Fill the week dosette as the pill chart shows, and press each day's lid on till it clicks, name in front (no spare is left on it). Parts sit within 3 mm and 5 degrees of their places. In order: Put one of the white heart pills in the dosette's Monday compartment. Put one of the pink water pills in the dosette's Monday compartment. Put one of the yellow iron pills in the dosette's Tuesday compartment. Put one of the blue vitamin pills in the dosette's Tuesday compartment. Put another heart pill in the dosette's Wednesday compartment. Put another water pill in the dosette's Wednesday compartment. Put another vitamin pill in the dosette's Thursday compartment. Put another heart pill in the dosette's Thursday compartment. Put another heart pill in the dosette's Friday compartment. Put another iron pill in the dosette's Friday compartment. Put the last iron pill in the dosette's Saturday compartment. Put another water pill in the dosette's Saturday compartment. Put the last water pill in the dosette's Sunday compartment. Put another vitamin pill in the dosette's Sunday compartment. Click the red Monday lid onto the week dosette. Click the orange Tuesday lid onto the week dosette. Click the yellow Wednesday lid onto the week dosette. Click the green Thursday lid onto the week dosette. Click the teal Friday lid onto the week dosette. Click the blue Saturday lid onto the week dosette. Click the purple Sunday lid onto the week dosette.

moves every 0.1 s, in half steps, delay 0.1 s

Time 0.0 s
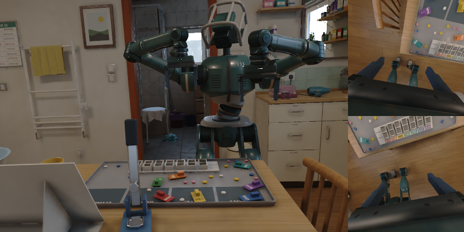C511 R505521527500600500401500512110e448479574 L574534481500600500401500512110e640493515

hold
B501499500
B502496499
B505492497
B507488496
B510484495
B512480493
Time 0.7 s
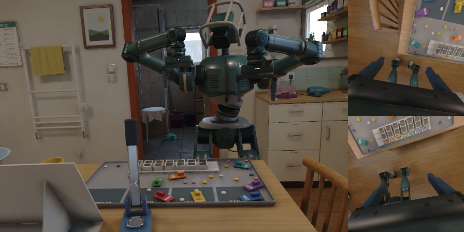C511 R500521526500600500401500512110e443479573 L569534479499600500401499513110e634493512

B513476492
B515473491
B517471490
B519469489
B520467489
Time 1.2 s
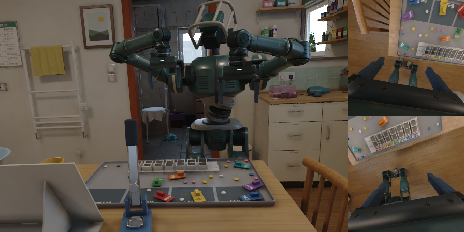C511 R482521522500600500401500516110e426479571 L549534473500600500401499516110e614493503

B520464489
B521463488
B522462487
B523461487
B522462487
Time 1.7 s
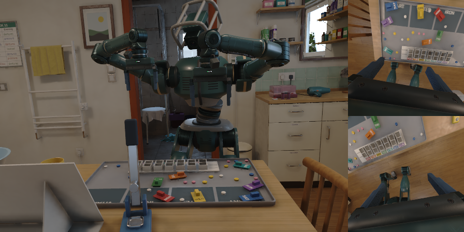C511 R457521517500600500402500520110e403479568 L522534465500600500402499521110e588493492

B522462487
B522463488
B521464489
B520465489
B518468489
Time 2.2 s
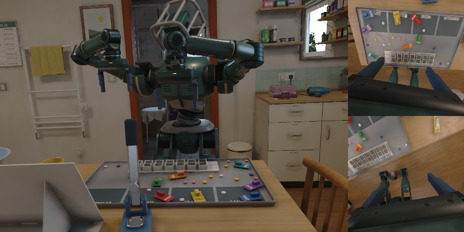C511 R431522513500600500403500525110e379479567 L493534458500600501403500525110e561493482

B517471490
B516473491
B514476492
B512479493
B510483494
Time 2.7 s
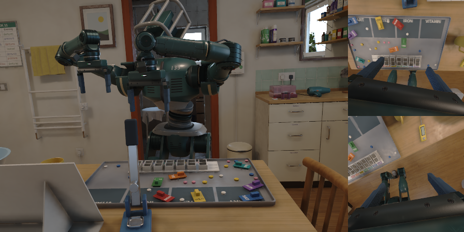C511 R412522512500600500404500528110e363479567 L472534454500600501404500529110e542493476

B508487495
B506491497
B503494498
hold
hold
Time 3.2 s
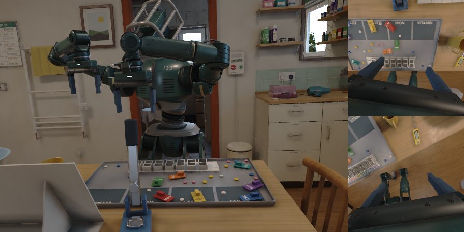C511 R405522511500600500404500529110e358479567 L464534453500600501405500530110e536493474

hold
hold
hold
hold
hold
L524506500500498500460
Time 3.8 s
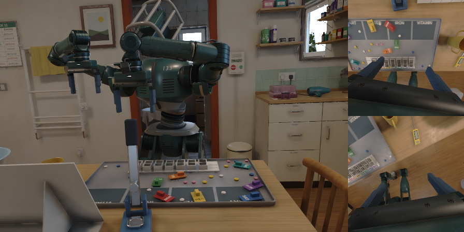C511 R405521511500600500404500530110e358479567 L464534453500600500405500530110e536493474

L552512501500494500460
L581522502500490500460
L599530504500486500460
L609540504500484500460
L609548504500482500460
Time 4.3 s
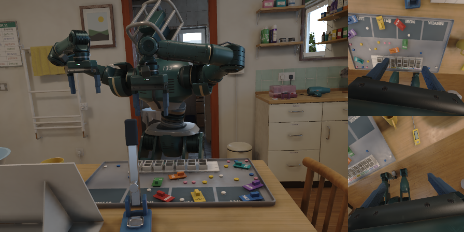C511 R405522511500600500404500530110e358479567 L480539454499600500403500523082e552496475

L607556502501480498460
L603560502501480498460
L598568501501482498500e583526542
L594574503500482500500
L589580504500482500500
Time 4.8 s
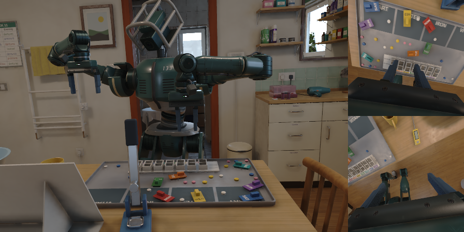C511 R405521511500600500404500530110e358479567 L511556455500600500400500504033e582506487

L583586503501482498500
L574594502501482498500
L564598502500482500500
L546592500500482500500
L529578500500486500500
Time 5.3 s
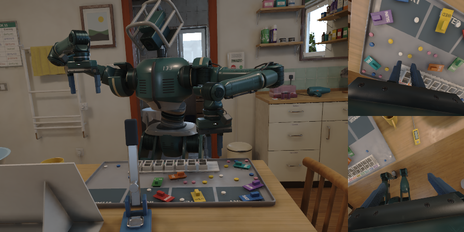C511 R405522511500600500404500530110e358479567 L530579456500600500401500488024e593513496

L514556500500492500500
L504534501
L500516500500498500500
hold
hold
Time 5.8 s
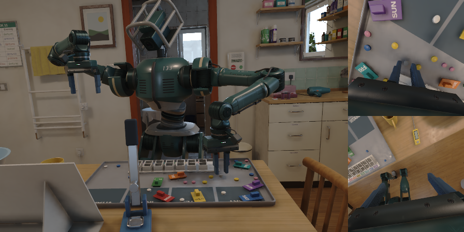C511 R405521511500600500404500530110e358479567 L534592456500600501402500481024e594517497

hold
L500508500
L498516499497500501497
L498514499
L500506500500500500497
hold
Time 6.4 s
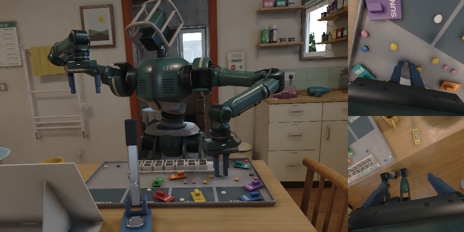C511 R405521511500600500404500530110e358479567 L534595455500600499402499481018e593518497

hold
L500500500500500500497
hold
L500500500500500500497
hold
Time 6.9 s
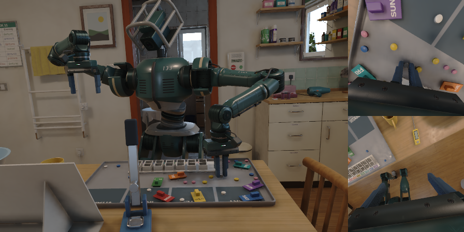C511 R405521511500600500404500530110e358479567 L534595455500600500402500481013e593518497

L500500500500500500497
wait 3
L497476505
L488454514
L467446538e503478499
L450452560
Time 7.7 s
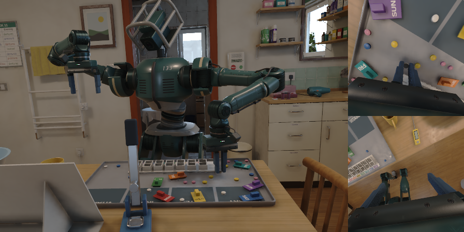C511 R405522511500600500404500530110e358480567 L532588458500600500402499481013e594516498

L448476566
L452504560
L469520539
L485522519
L494514508
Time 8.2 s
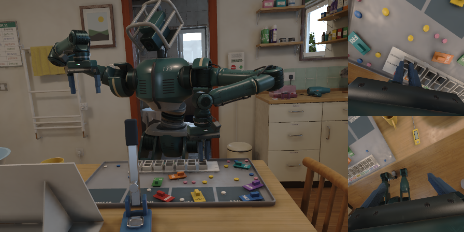C511 R405521511500600500404500530110e358480567 L520586472500600500402500481013e591516494

hold
hold
hold
L501506498
L498510499
hold
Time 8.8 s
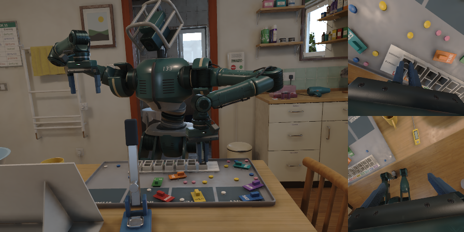C511 R405521511500600500404500530110e358480567 L520588472500600500402500481013e590517494

L500502500
hold
hold
L500500500500500500511
hold
hold
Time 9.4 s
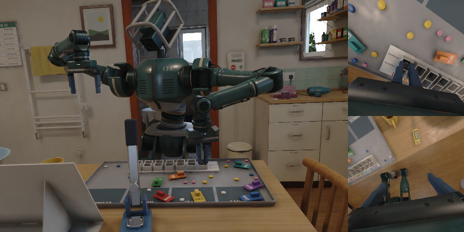C511 R405521511500600500404500530110e358480567 L520589472500600500402500481023e590517494

hold
hold
hold
L513484492500488500500
L532468481500474500500
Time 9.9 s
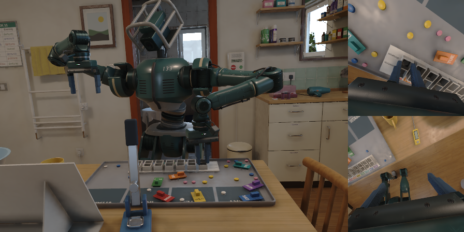C511 R405521511500600500404500530110e358480567 L520589472500600500402500481024e590517494

L558468464500454500500
L579476452500436500500
L591488443500424500500
L596498440500416500500
L598510441500414500500
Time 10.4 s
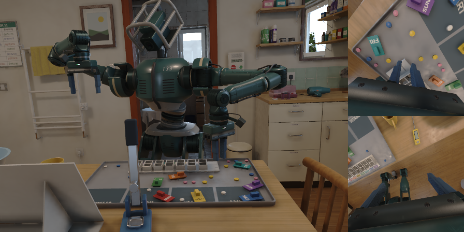C511 R405521511500600500404500530110e358480567 L539582460500600500427500431024e600515505

L594518443500416500500
L579528452498424499500
L561536464498438499500e502498501
L536534479498460499500
L517526490500480500500
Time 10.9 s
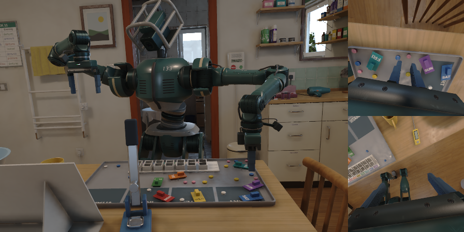C511 R405521511500600500404500530110e358479567 L561589448500600500488500401024e602515508

L504516498
L500506500
L500500500498500499500
hold
hold
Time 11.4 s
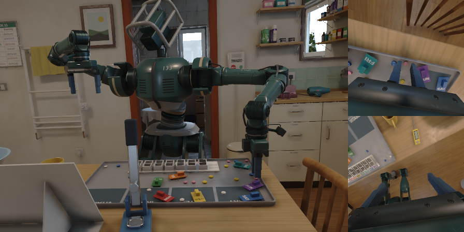C511 R405522511500600500404500530110e358479567 L562592447500600500493500400024e602516508

L497502501
L497504501
L500512500
L500516500500500500497
L500514500
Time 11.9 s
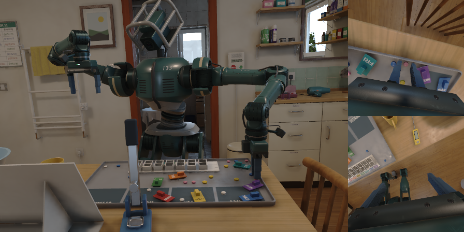C511 R405521511500600500404500530110e358479567 L561594447500600500493500400021e601516507

L500508500500500500497
hold
hold
L500500500500500500497
hold
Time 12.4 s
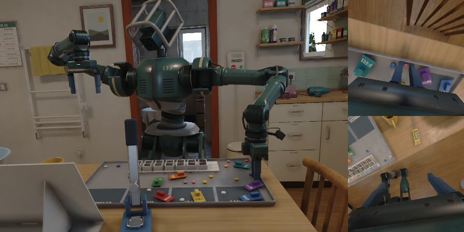C511 R405521511500600500404500530110e358479567 L561595447500600500493500400015e601516507

L500500500500500500497
hold
L500500500500500500497
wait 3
L491478506
L479454517
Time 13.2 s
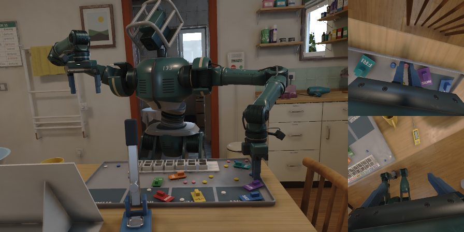C511 R405522511500600500404500530110e358479567 L561593448500600500493500400012e601516507

L453446538
L427454557
L411468570
L404480575
L401494578
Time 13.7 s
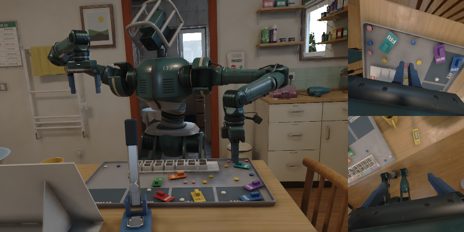C511 R405521511500600500404500530110e358479567 L541583463500600499493499400012e601515507

L404506578e469502457
L419516566e469500457
L435524553
L458526534
L479524517
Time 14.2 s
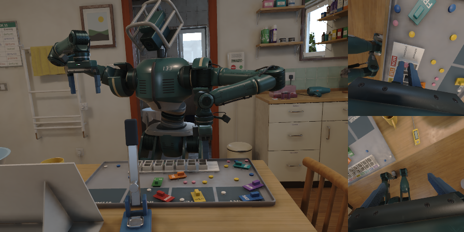C511 R405521511500600500404500530110e358480567 L522587479500600500493500400012e593516497

L492514504
hold
L500500500
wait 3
L503502499
hold
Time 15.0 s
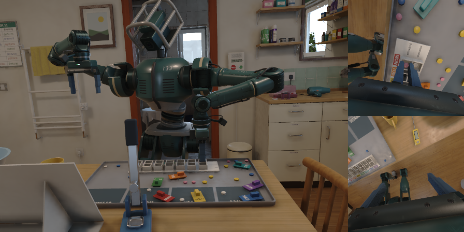C511 R405521511500600500404500530110e358480567 L521589479500600500493500400012e592517496

hold
hold
L500500500500500500512
hold
hold
hold
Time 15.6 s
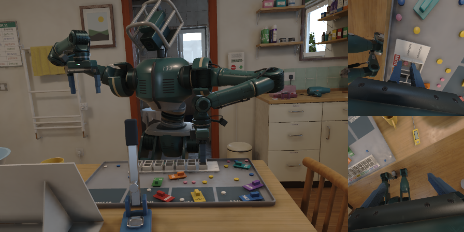C511 R405521511500600500404500530110e358480567 L521589479500600500493500400024e593517496

hold
hold
L514482497500504500500
L532466495500506500500
L564474490500508500500
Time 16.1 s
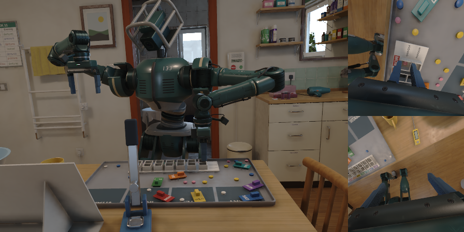C511 R405522511500600500404500530110e358480567 L524585479500600500491500400024e595516499

L587494486500512500500
L583520488500514500500
L564538490500512500500
L535538495500508500500
L514528497500504500500
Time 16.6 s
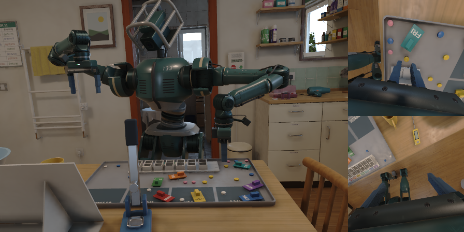C511 R405521511500600500404500530110e358480567 L542590476499600500481500402024e605516514

L503516499
L500506500
hold
hold
L500508500
L500516500500500500497
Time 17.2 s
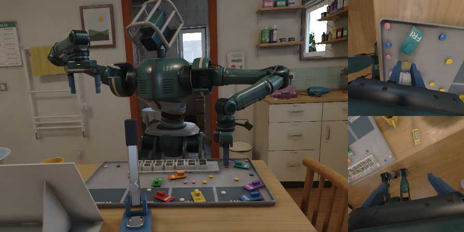C511 R405521511500600500404500530110e358480567 L543593476499600500480500402024e605516513

L500514500
L500508500
hold
hold
L500500500500500500497
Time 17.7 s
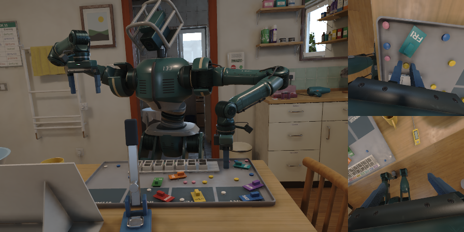C511 R405521511500600500404500530110e358480567 L543595476499600500480500402021e604517513

hold
L500500500500500500497
hold
L500500500500500500497
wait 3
L491476499
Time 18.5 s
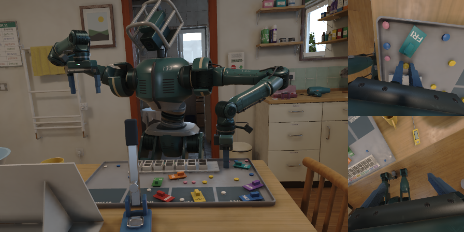C511 R405521511500600500404500530110e358480567 L543595476499600500480500402015e604517513

L479454498
L450448495
L422454493e459494436
L402470492e439492415
L396488490
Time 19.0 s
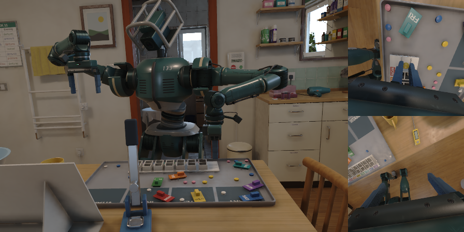C511 R405522511500600500404500530110e358479567 L527584474499600500480500402015e596515501

L406508492
L424522494
L455526496
L479522498
L494514498
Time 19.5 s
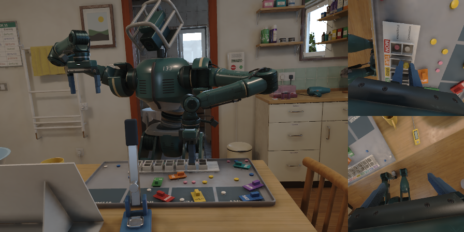C511 R405521511500600500404500530110e358480567 L510588473500600500480500402015e582518487

hold
hold
hold
L502500501500500500509
hold
hold
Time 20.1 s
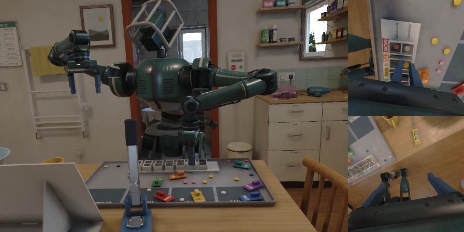C511 R405521511500600500404500530110e358480567 L510589473499600500480500402024e582518487

hold
hold
hold
L500500500500490500476
L500498500500480500500
L500498500500482500500
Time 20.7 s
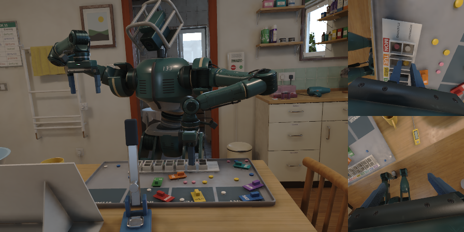C511 R405521511500600500404500530110e358480567 L510589473499600500487500401013e582518487

L502500501500488500500
hold
hold
hold
L500504500
L500508500
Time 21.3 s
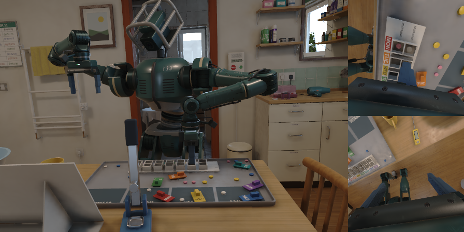C511 R405521511500600500404500530110e358480567 L510589473499600500493500400000e583518487

L500514500
L498518499
L500514500
L500508500
hold
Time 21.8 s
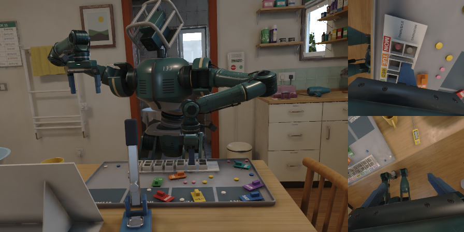C511 R405521511500600500404500530110e358480567 L510592473499600500492500400000e582520487

hold
L499504502
L497504501
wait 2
L499500502
L500496500
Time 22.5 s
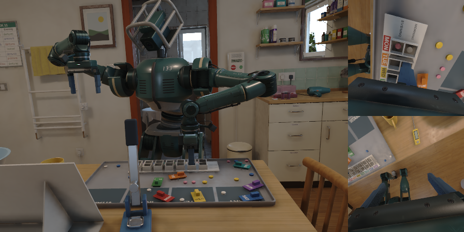C511 R405522511500600500404500530110e358480567 L509592473499600500492500400000e582520487

L500486500
L503480499500500500524
L503486499
L500494500
hold
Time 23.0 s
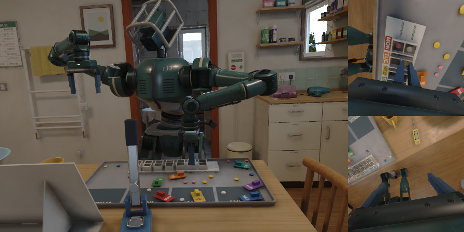C511 R405521511500600500404500530110e358480567 L510589473499600500492500400019e582519487

hold
hold
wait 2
L517484492
L541468486500502500500
L572468476500504500500
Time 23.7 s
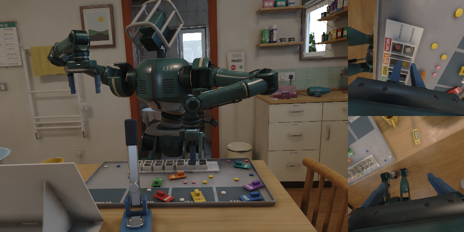C511 R405522511500600500404500530110e358480567 L514585471500600500492500400024e586517490

L596478466500506500500
L612488460500508500500
L617498459500508500500
L617510459501508498500
L615520459501510498500
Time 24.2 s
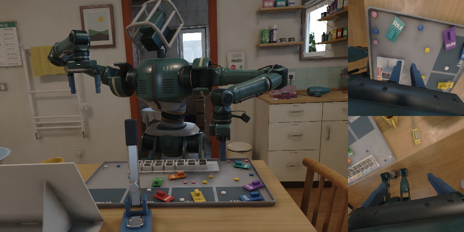C511 R405521511500600500404500530110e358480567 L540582462499600500486500401024e599515505

L597532464500508500500
L576538474498506499500
L544536484
L519528493
L504516498500502500500
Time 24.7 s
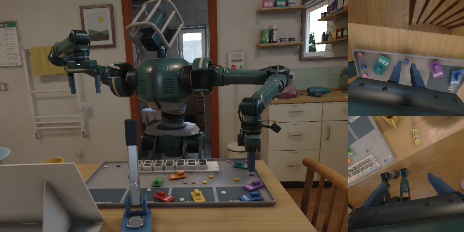C511 R405521511500600500404500530110e358480567 L560592455499600500481500402024e605516513

hold
hold
hold
L500508500
L500516500500500500497
L500516500
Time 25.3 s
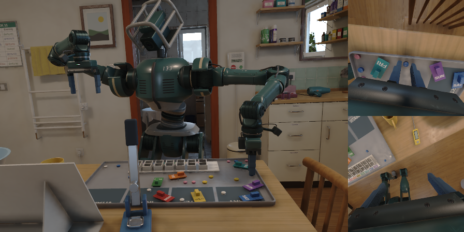C511 R405521511500600500404500530110e358480567 L560594455499600500480500402024e604516513

hold
L500502500500500500497
hold
L500500500500500500497
hold
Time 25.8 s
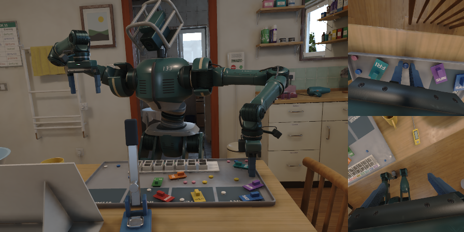C511 R405521511500600500404500530110e358480567 L560595455499600500480500402015e604517512

L499500502500500500497
hold
hold
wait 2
L492480504
L481460511e502488501
